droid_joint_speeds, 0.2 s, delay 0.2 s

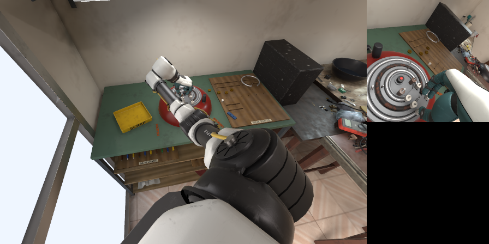R joints 36 29 62 -15 -105 93, 452 -573 176, 0 0 -100, -41 -91 0, 23, tips 15 28 124, 24 66 125, 6 66 125, -10 40 66, -22 40 59. Torso joints 455. Base. Head -51 51. Camera 40 -65 732, 40 -49 -78, -78 -63 0

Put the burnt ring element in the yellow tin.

[-0.04, -0.05, -0.20, -0.01, 0.24, 0.07, 0.75, 0.000, 0.000, 0.000, 0.000, 0.000, 0.000, 0.000, 0.000, 0.000, 0.000, 0.000, 0.000, 0.000, 0.000, 0.000, 0.000, 0.000, 0.000, 0.00, 0.00, 0.00]
